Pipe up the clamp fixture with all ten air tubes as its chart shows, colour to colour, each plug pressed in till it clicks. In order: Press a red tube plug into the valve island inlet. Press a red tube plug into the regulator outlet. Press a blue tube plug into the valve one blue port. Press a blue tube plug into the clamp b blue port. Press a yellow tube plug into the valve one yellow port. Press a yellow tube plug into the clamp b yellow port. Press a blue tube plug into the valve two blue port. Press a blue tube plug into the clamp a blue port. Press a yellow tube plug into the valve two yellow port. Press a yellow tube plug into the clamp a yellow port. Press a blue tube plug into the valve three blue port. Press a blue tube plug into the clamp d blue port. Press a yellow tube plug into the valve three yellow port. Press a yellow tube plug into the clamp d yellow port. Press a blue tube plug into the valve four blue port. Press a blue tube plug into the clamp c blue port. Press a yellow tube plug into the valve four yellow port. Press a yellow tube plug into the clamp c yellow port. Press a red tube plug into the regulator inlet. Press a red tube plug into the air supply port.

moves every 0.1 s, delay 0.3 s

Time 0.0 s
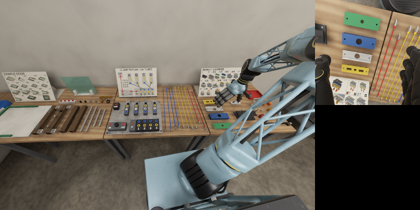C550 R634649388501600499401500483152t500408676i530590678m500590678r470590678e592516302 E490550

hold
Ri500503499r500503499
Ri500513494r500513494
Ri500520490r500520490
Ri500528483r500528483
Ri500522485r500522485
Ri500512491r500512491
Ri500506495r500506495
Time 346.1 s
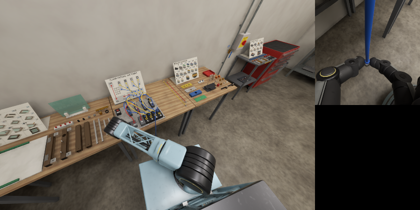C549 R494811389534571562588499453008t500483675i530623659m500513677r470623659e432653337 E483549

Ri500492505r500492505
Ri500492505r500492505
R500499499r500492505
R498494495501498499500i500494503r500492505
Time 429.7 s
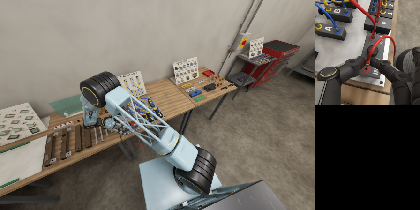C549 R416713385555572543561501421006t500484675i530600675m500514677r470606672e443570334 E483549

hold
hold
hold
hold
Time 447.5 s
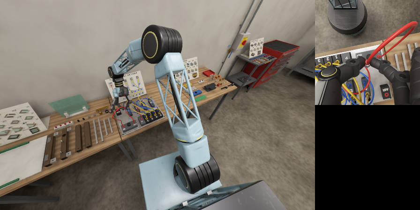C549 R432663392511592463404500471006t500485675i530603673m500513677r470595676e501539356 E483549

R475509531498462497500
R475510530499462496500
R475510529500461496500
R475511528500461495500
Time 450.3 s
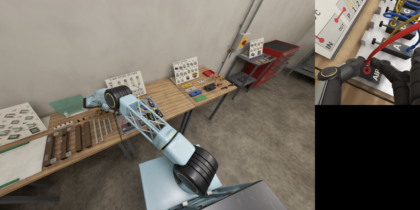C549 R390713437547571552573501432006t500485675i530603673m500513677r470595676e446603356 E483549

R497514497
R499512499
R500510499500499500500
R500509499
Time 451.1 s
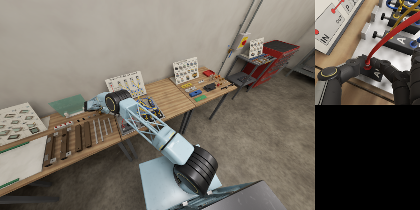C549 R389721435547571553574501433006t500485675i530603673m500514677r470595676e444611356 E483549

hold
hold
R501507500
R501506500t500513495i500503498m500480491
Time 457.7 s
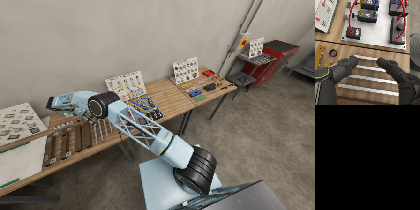C549 R364688395551579534555500417039t500468676i530625657m500530678r470624657e434599339 E483549

done
